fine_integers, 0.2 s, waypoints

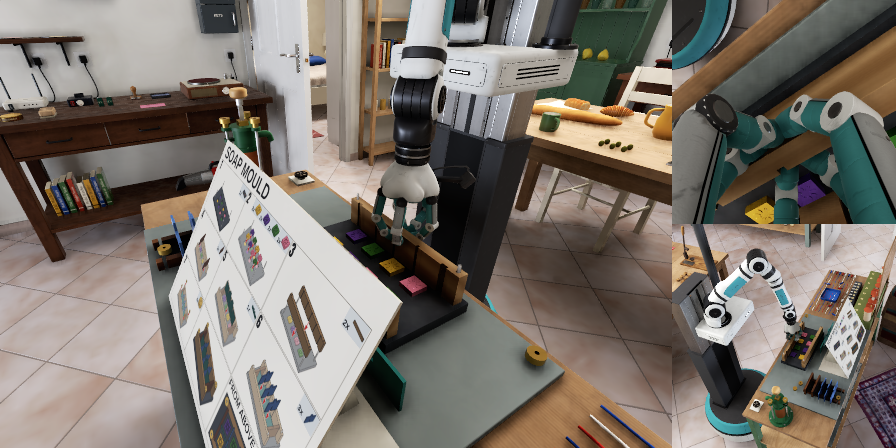R 394 266 82, 2 4 -100, 100 -1 2, 18, tips 0 -11 139, 11 -11 140, 8 18 142, -10 17 142, -10 -12 140. Base. Camera 782 674 441, -43 -74 -52, -86 50 0
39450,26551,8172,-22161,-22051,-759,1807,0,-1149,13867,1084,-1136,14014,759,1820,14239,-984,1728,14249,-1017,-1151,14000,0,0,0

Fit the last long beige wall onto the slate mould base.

39408,26540,8081,-22177,-22039,-749,520,0,-1155,13869,1085,-1136,14014,760,1823,14241,-1027,1689,14253,-1021,-1151,14003,20,-9,-3
